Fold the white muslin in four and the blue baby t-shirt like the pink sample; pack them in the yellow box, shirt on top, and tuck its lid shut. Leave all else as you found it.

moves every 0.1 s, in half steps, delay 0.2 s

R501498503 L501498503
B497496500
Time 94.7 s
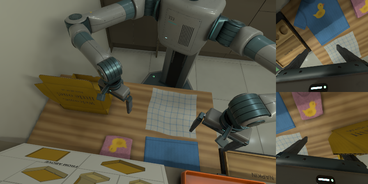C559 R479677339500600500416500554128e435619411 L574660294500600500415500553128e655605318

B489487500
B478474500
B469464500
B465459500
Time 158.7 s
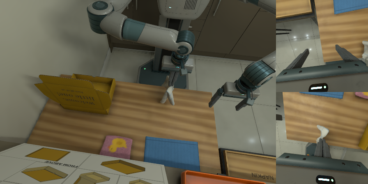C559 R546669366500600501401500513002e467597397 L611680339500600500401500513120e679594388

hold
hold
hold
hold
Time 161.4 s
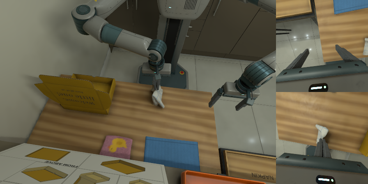C559 R528682368512599498402512513002e445608409 L611680339500600500401500513120e679594388

R455516507498500487500e454512541
R455516507498500487500
R455516507498500487500
R456518509498500487500
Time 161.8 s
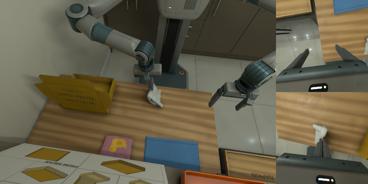C559 R521685369519598497403519513002e437610416 L611680339500600500401500513120e679594388

R457520508498500487500
R457522508499500486500
R457524508499502486500
R457526508499502486500
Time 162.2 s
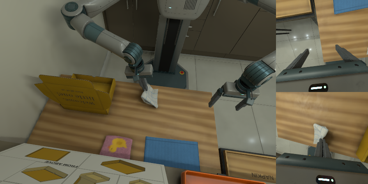C559 R513689370527596496405527513002e428614426 L611680339500600500401500513120e679594388

R457530508499500486500
R457530508497500485500
R457530508497500485500
R457528508496500486500
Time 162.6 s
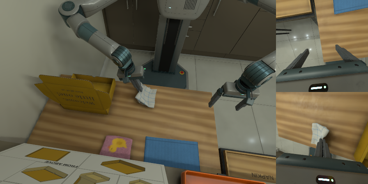C559 R506694371535594496407535513002e422618434 L611680339500600500401500513120e679594388

R459526507496500486500
R461524508498500487500
R462524506498500487500
R462522506
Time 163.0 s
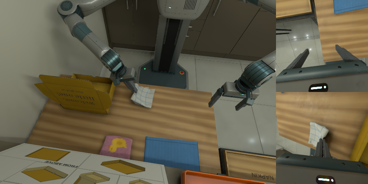C559 R499699372542590494410543512002e417621442 L611680339500600500401500513120e679594388

R462522506498500495500
R462520506500500496500
R464520507500500496500
R468518507500500496500
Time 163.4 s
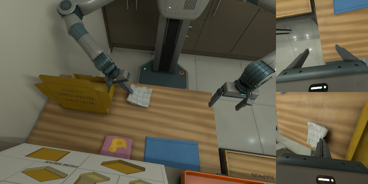C559 R492703373547588494413547512002e415623447 L610680339500600500401500513120e679594388

R474516506497500496500
R479512504497500496500
R486506504
hold
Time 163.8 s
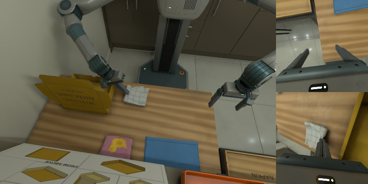C559 R488705373549587494414549512002e414624449 L610680339500600500401500513120e679594388

hold
hold
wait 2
R502498501
R504498500
